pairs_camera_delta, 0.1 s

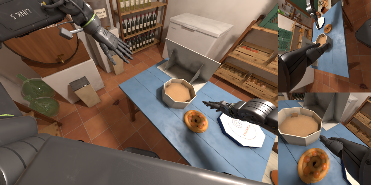R 376 114 515, -37 61 70, 47 -52 71, 23, tips 57 73 72, 27 105 94, 5 113 100, -17 106 95, -37 90 82. L -126 -156 407, -18 32 93, -96 -24 -10, 40, tips 58 -74 73, 28 -121 81, 5 -132 82, -19 -124 79, -41 -104 69. Base. Camera 600, 0 -59 -81

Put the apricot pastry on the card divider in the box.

R: position x=-6 y=-6 z=+0 rotation rx=-0.5 ry=-0.1 rz=+0.7 grip=-1 thumb thumb_x=+0 thumb_y=+0 thumb_z=+0 index index_x=+0 index_y=+0 index_z=+0 middle middle_x=+0 middle_y=+0 middle_z=+0 ring ring_x=+0 ring_y=+0 ring_z=+0 little little_x=+0 little_y=+0 little_z=+0 | L: position x=+7 y=+4 z=+5 rotation rx=+2.5 ry=+1.0 rz=+4.8 grip=-3 thumb thumb_x=+0 thumb_y=+0 thumb_z=+0 index index_x=+0 index_y=+2 index_z=+2 middle middle_x=+0 middle_y=+5 middle_z=+6 ring ring_x=+1 ring_y=+4 ring_z=+5 little little_x=+1 little_y=+3 little_z=+4
